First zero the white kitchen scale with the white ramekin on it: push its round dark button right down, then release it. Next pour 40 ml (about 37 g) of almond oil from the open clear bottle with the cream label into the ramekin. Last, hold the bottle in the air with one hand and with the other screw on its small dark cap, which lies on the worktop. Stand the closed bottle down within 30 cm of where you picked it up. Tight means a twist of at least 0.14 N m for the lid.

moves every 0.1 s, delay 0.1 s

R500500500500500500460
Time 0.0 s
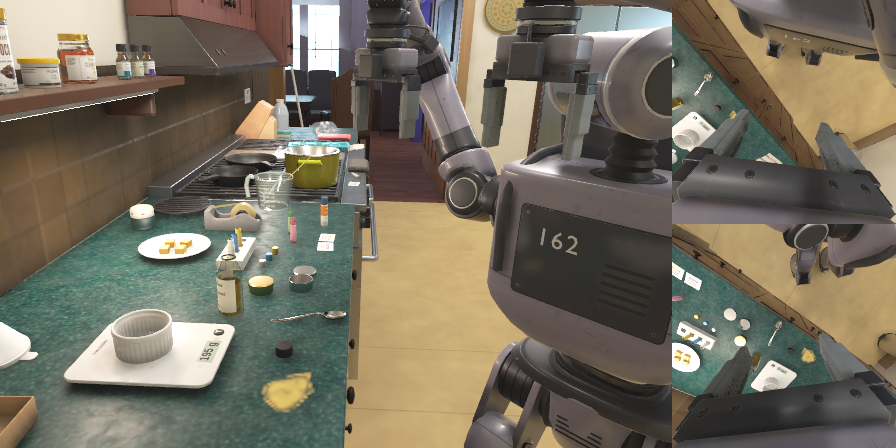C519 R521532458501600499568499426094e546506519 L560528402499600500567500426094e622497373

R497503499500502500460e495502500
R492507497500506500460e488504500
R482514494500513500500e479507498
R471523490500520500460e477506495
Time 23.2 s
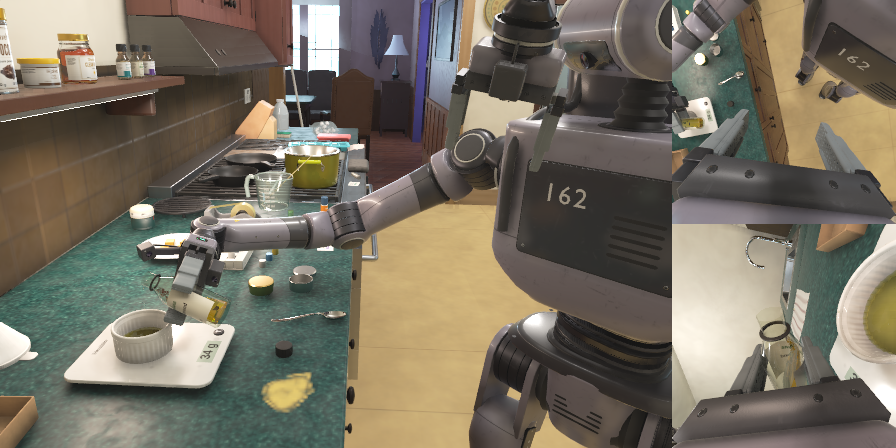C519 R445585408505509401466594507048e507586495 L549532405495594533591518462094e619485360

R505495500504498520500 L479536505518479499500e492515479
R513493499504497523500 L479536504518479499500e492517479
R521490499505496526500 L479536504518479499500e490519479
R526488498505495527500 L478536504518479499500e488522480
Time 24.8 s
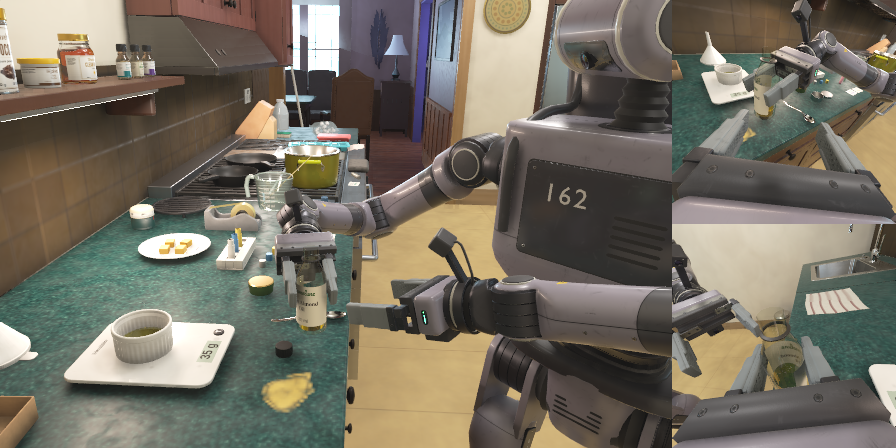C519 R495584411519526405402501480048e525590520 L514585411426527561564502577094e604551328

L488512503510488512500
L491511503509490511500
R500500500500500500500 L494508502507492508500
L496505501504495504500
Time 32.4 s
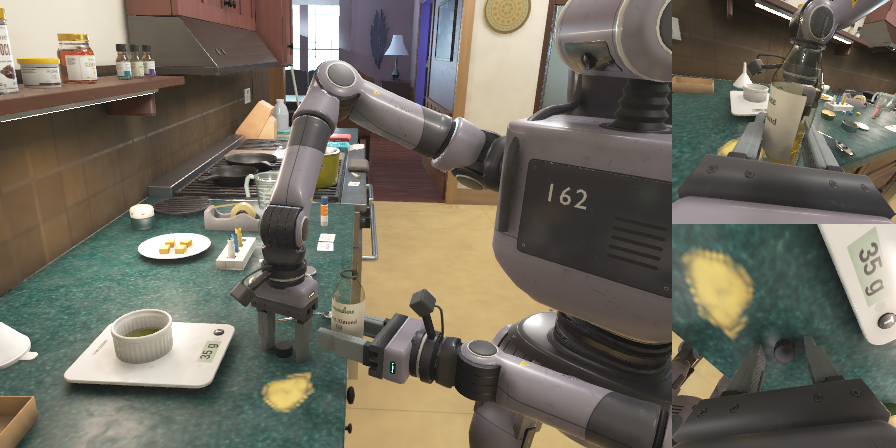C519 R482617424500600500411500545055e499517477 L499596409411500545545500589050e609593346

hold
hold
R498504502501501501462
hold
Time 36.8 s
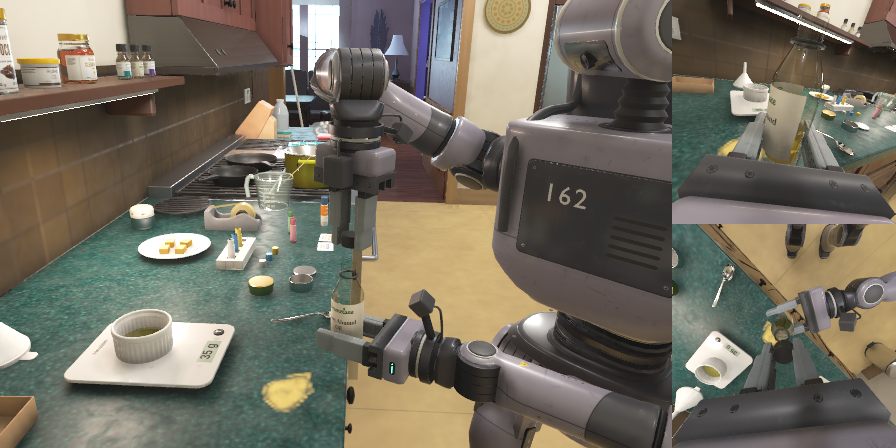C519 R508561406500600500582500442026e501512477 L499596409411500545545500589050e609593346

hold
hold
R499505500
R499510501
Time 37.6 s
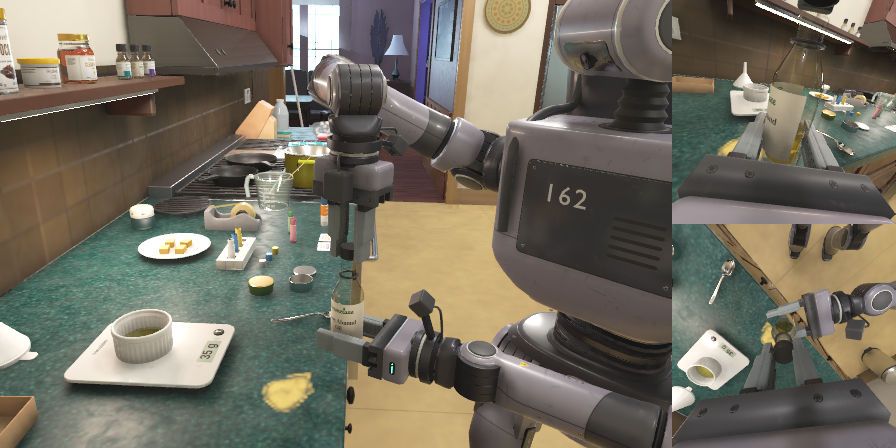C519 R507566407500600500583500444026e500514478 L499596409411500545545500589050e609593346

R500508500e501497499
R500507500e502495499
R500506500e502497499
R500506500
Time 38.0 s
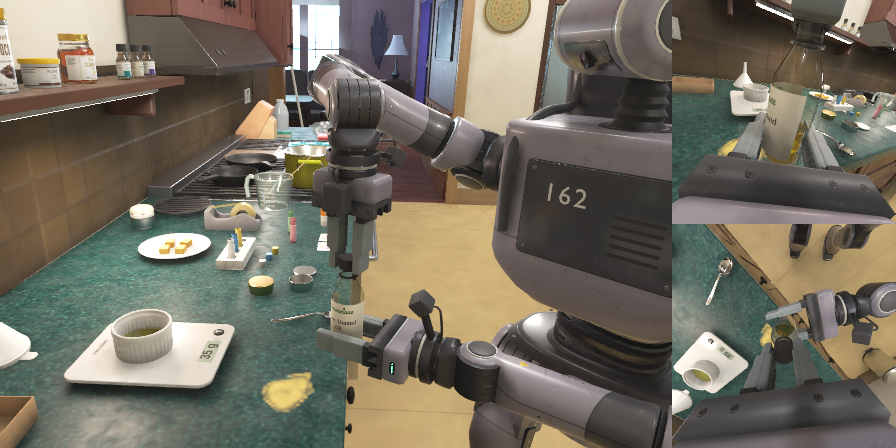C519 R507570407499600500583501444026e501513478 L499596409411500545545500589050e609593346

hold
hold
R500502501501511500500
R500502501501524500500
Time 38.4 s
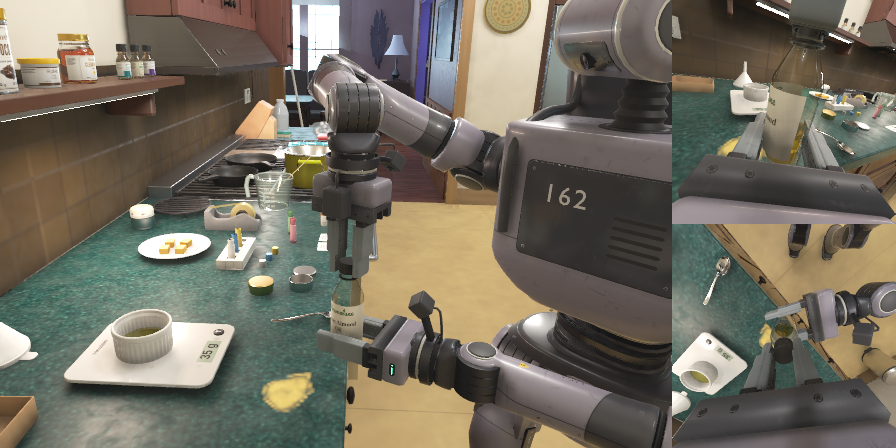C519 R507571406500600499583500444026e501514478 L499596409411500545545500589050e609593346

R499502501501537501500
R499502501500546501500e503493499 L500498500500500500500
R500502501500550501500
R500503501500551501500
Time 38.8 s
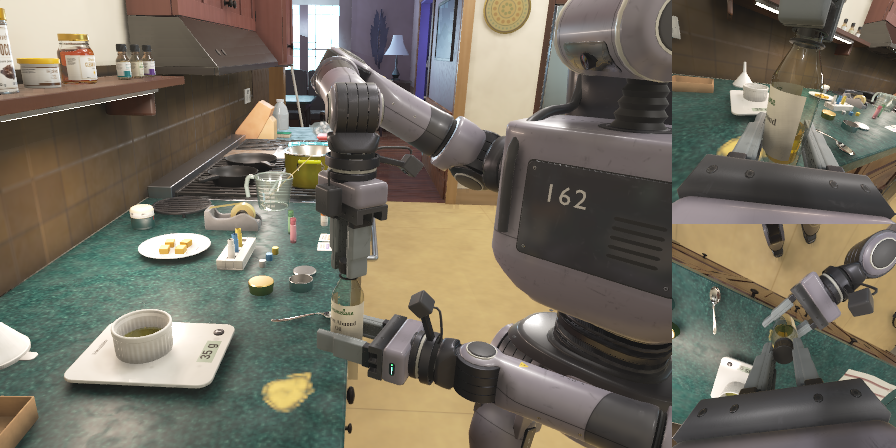C519 R507571406500600500547500412026e502511478 L499596409411500545545500589050e609593346

R500503501501552501500e505492498
R499502501500551501500
R499502502500552501500
R500502502500552501500e505492498
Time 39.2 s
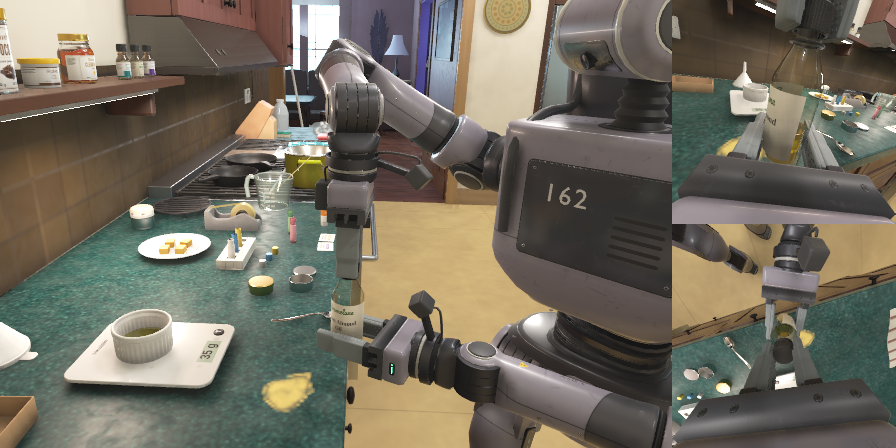C519 R507571406500600500474500403026e504507478 L499596409411500545545500589050e609593346

R500503501501551501500e501498499
R500503501501551501500
R500503501500551501500e499501499
R500502501500552501500
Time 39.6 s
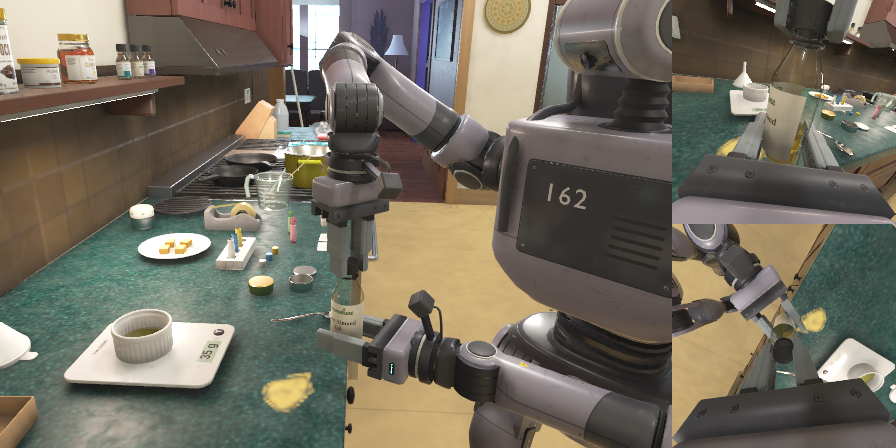C519 R507571407500600500415500447026e506504477 L499596410411500545545500589050e609593346

R500503502500552500500e498504500
R500502501500552501500e499502499
R500502501501551501500e499501499
R500502501501551500500e500500498
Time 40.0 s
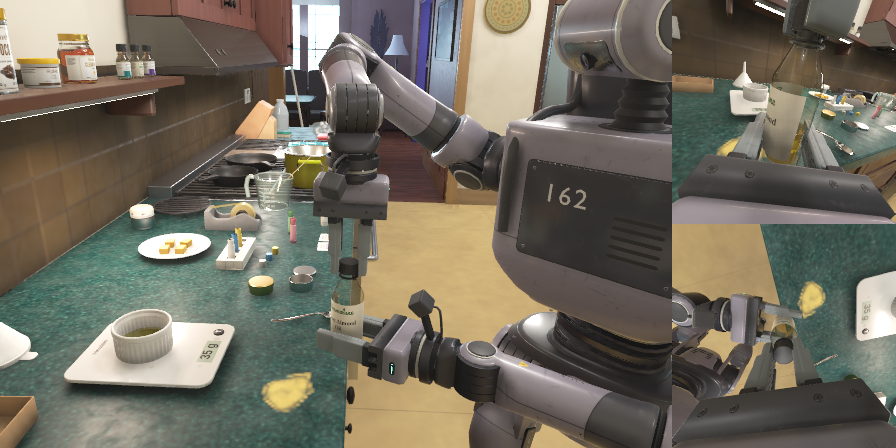C519 R507571407500600499402500520026e506505478 L499596410411500545545500589050e609593346

R500503501500551500500e499502499
R500502501500551501500e499501499
R501502501501551501500e501498498
R500502501501552500500e500500498
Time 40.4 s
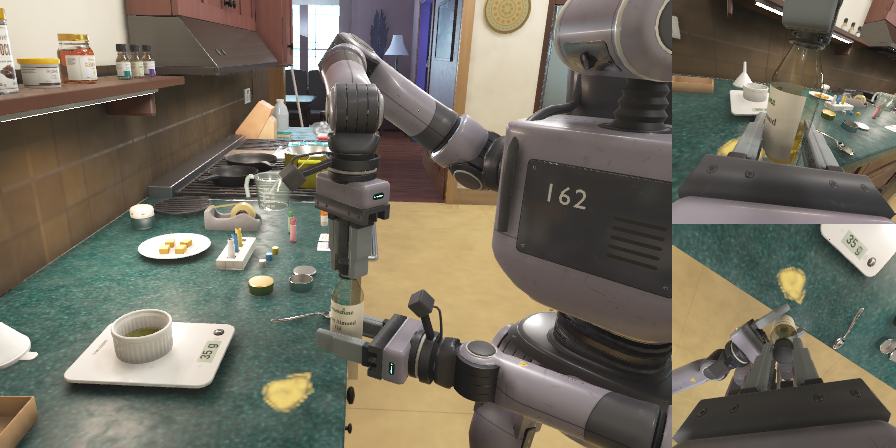C519 R507571407500600499441500581026e505505478 L499596410411500545545500589050e609593346

R500502500500552500500e501498498
R500502500500551501500e499501499
R501502500500551501500e500500498
R500502501500550500500e498503499
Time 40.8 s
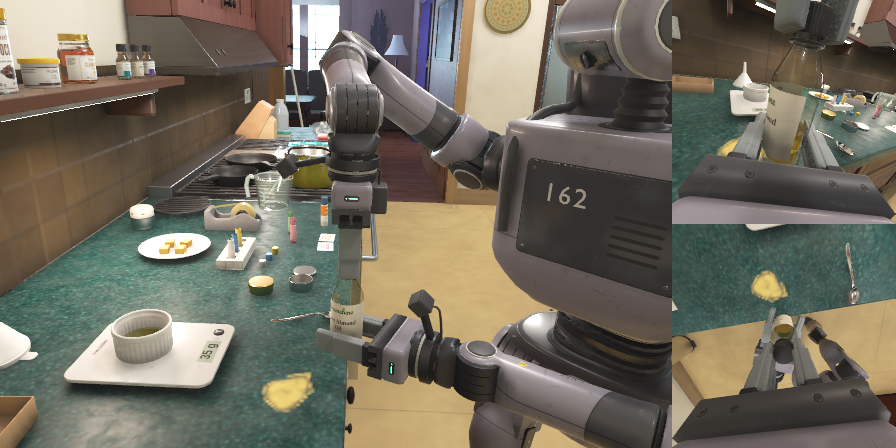C519 R507571406500600499513501599026e506505477 L499596409411500545545500589050e609593346

R499502501500542500500e499502499
R499502501500532500500
R500502500501519500500
R501501500501508500500
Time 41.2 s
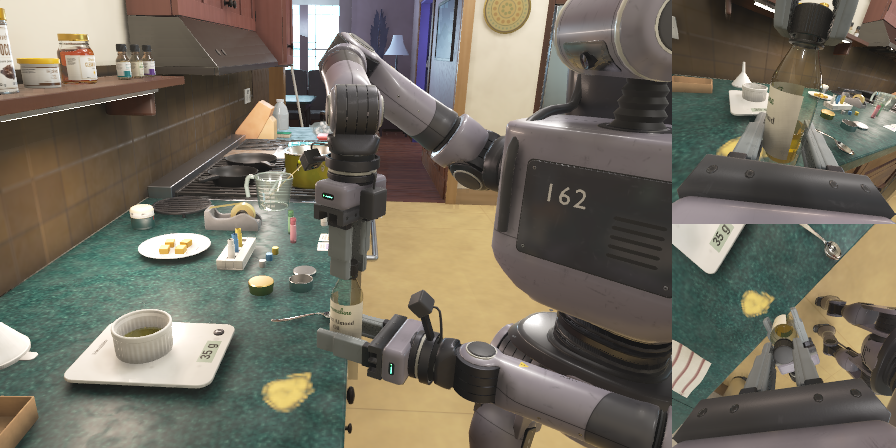C519 R507572407500600500567500575026e506505477 L499596410411500546546501589049e609593346

hold
hold
L499500499500498500537
hold
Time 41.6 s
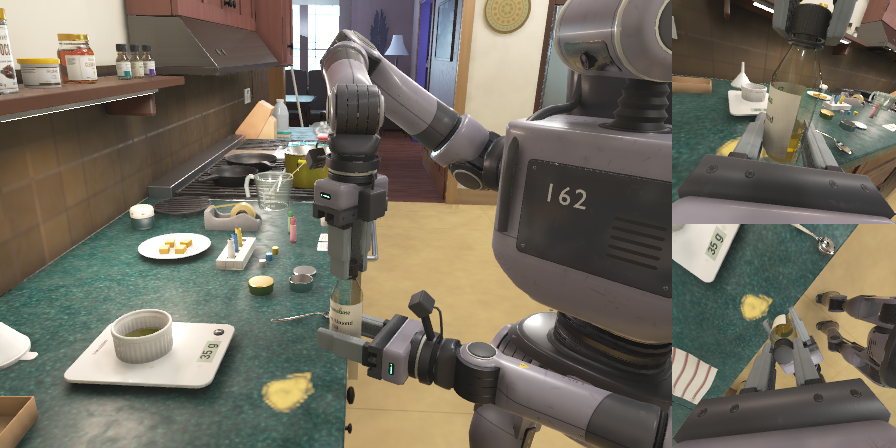C519 R507572406499600500570500571026e506504477 L499596410412500547547500588048e609593346

hold
hold
hold
hold
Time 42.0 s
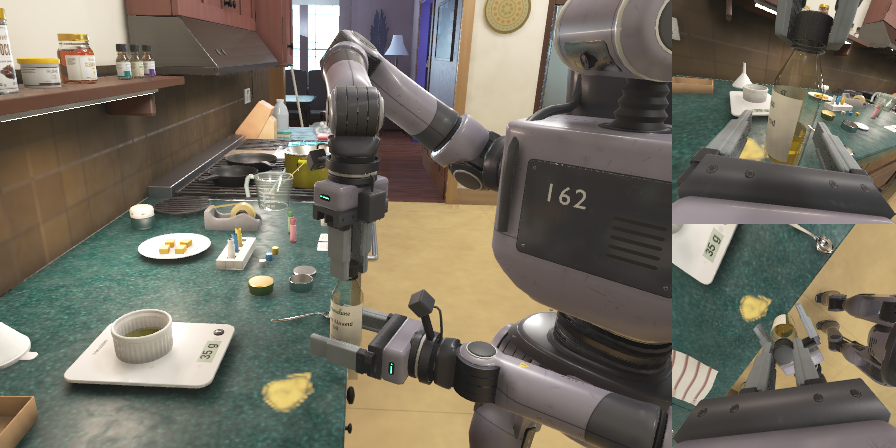C519 R507572407500600501572500570026e506504477 L499596409411500546546500589085e609593346

hold
hold
L501500500
L506500497
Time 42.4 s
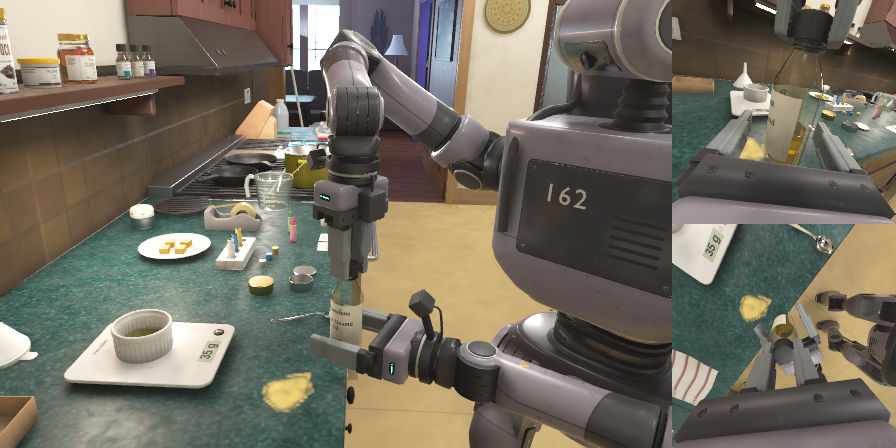C519 R507572407500600501572500570026e506504477 L499596409411500545545500589085e609593346

L512501493
R496500504500498500500 L521501488
R490500509500494500500 L529500484
R480501518500490500500e494511519 L532499483
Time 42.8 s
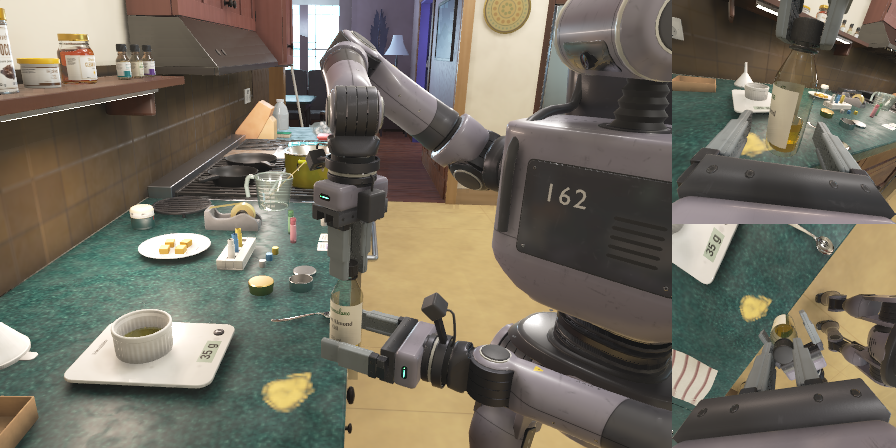C519 R506572407500600501571500571026e506505477 L504596407411500545545500589085e613593342

R472502525500486500500e493515525 L531500484
R467503529500483500500e494517527 L524500487
R468504529501483500500 L516500491
R475510522501487500500 L508500496
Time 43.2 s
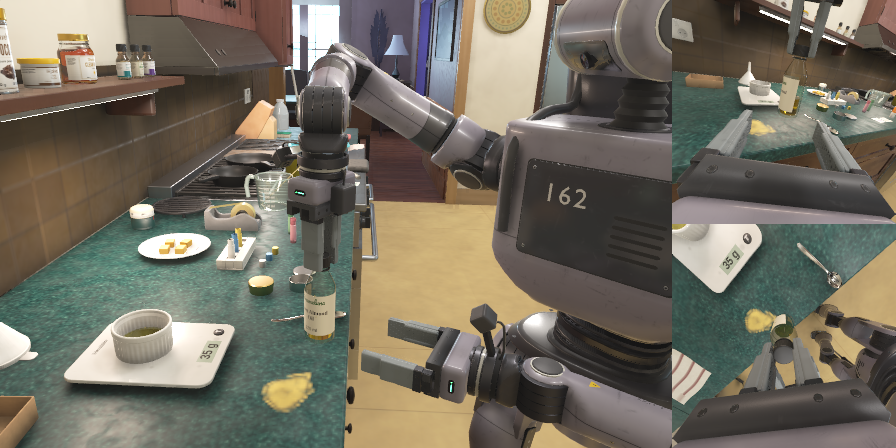C519 R495573416500600500555500583026e503510487 L517596400411500545545500589085e624593333

R485517514500492500500 L502500499
R493523506500496500500
R498525502
R500521500
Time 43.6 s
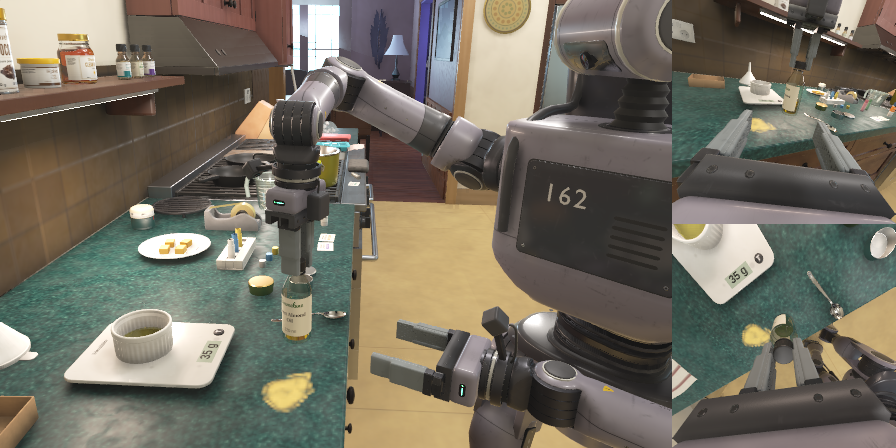C519 R487580423500600500543500590026e502515492 L519596399411500545545500589085e627593332

R501515500
R501510500
R500508500e497506500
R500505500
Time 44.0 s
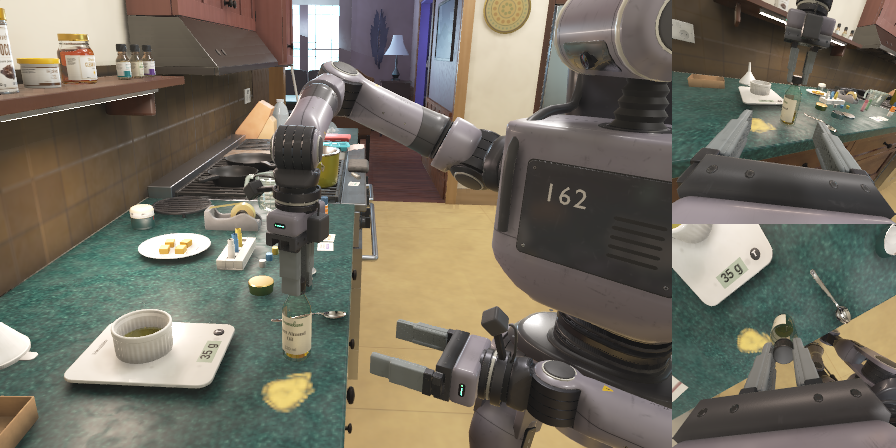C519 R488587423500600500543500590026e501517491 L519596399411500545545500589085e626593332

hold
hold
hold
hold
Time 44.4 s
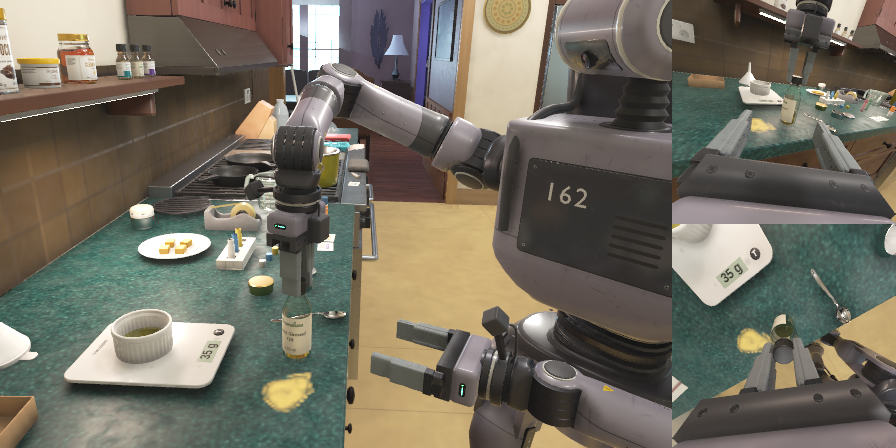C519 R488587423500600500543500590026e500518492 L519596399411500545545500589085e627593333

hold
L499500499
hold
hold
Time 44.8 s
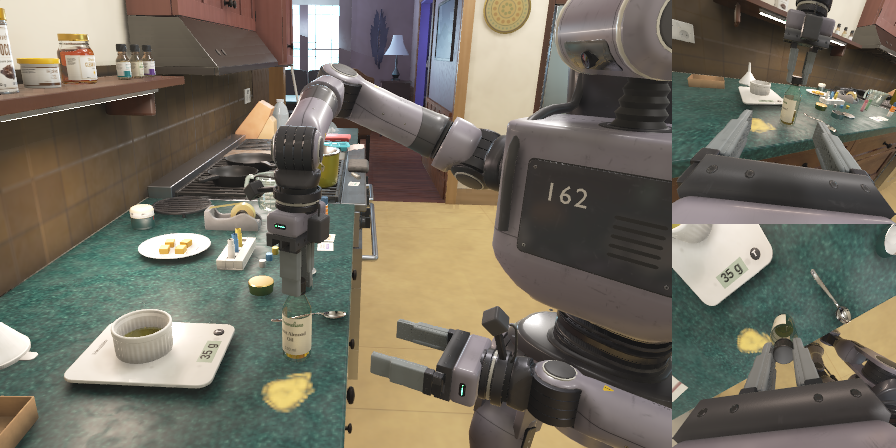C519 R488587423500600500543500590026e500518492 L519596399411500545545500589085e627593332

hold
R499506500500500500533
hold
hold
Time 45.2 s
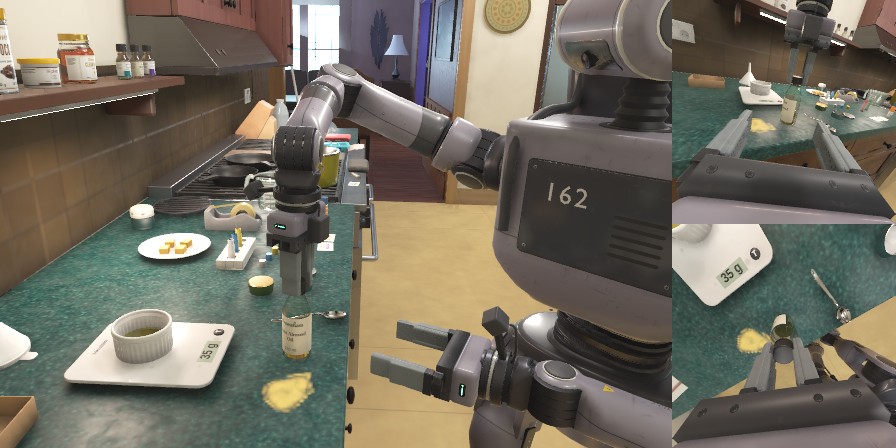C519 R488587423499600500543500590026e500518492 L519596399411500545545500589085e627593332

hold
R500500500
hold
R500496500
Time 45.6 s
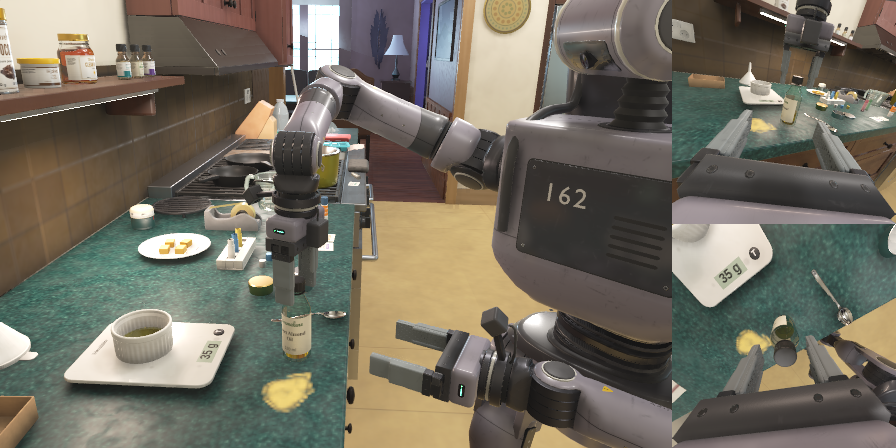C519 R487588423500600500543500590059e500518491 L519596399411500545545500589085e627593332

R500491500
R500481500
R500471500
R500464499
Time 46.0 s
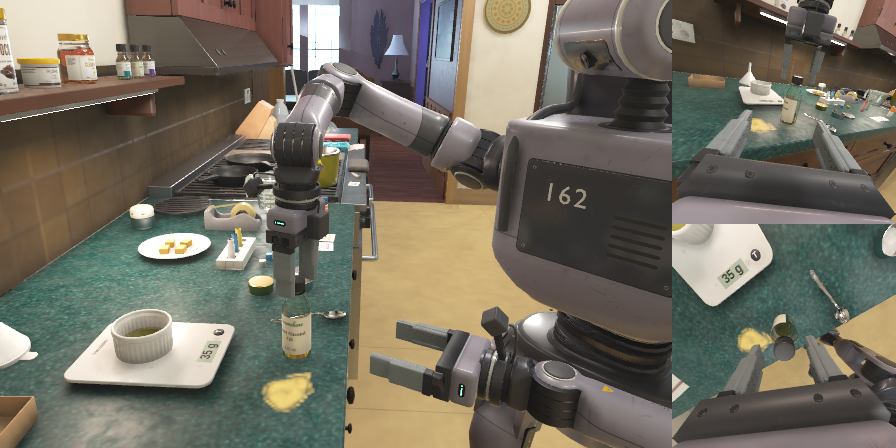C519 R487584423500600500543500590059e501517492 L519596399411500545545500589085e627593332

R500461499
R500467499e505491499
R500477500e503495499
R500488500e501498499
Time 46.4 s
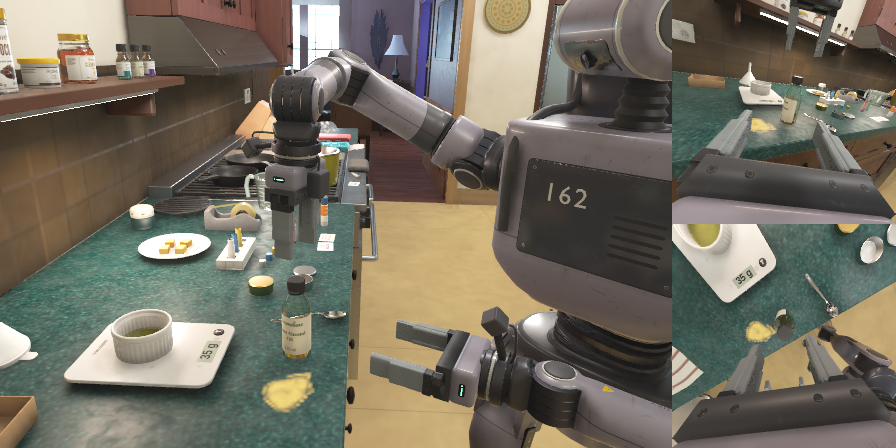C519 R488569423499600500543500590059e503512492 L519596399411500545545500589085e627593332

hold
hold
hold
hold
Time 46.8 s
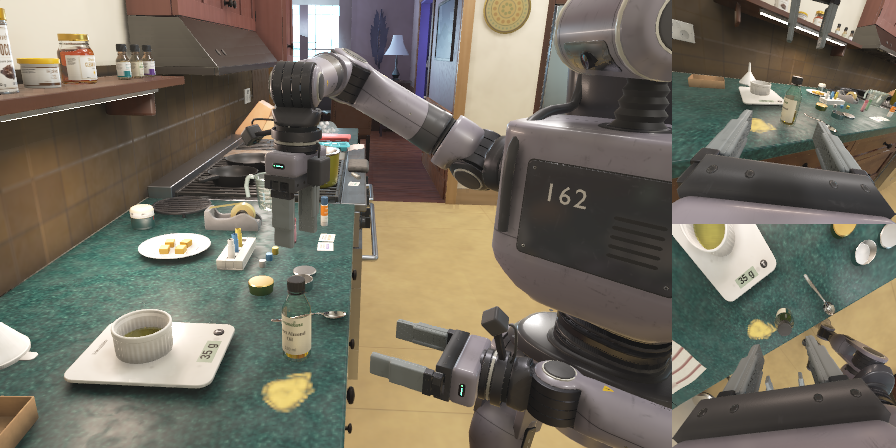C519 R488565423500600500543500590059e504511492 L519596399411500545545500589085e626593332

hold
hold
hold
hold
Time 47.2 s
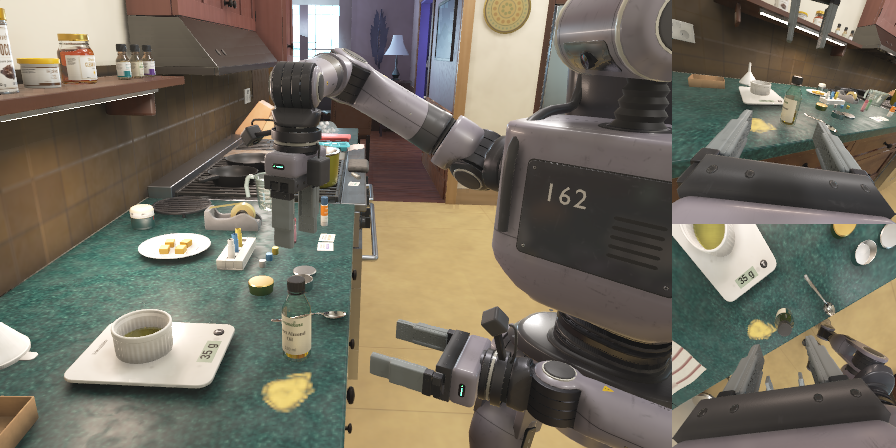C519 R488566423499600500543500590059e504511492 L519596399411500545545500589085e626593332

hold
hold
hold
hold
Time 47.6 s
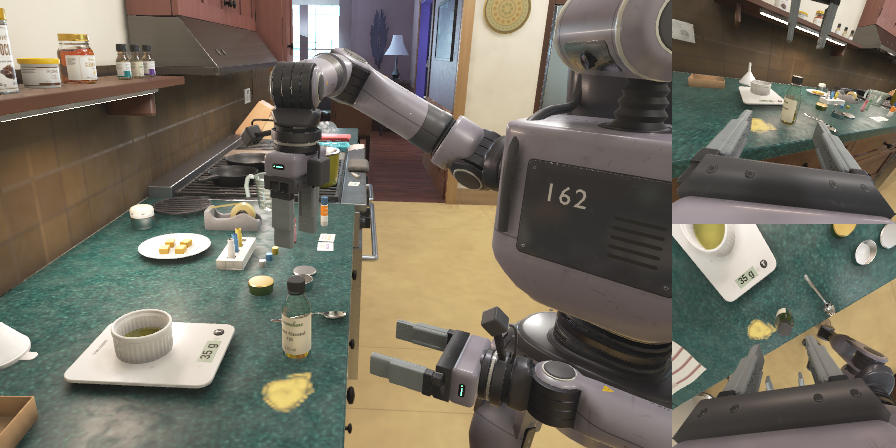C519 R488566423499600500543500590059e504511492 L519596399411500545545500589085e626593332

hold
hold
hold
hold
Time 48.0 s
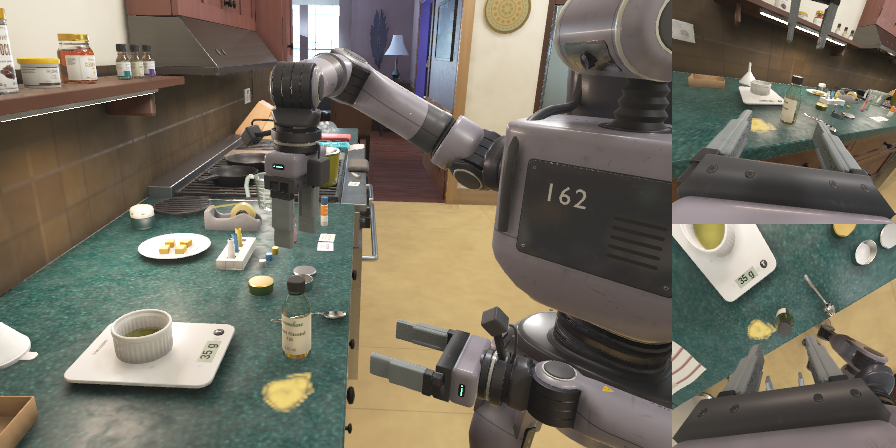C519 R488566423499600500543500590059e504511492 L519596399411500545545500589085e626593332

hold
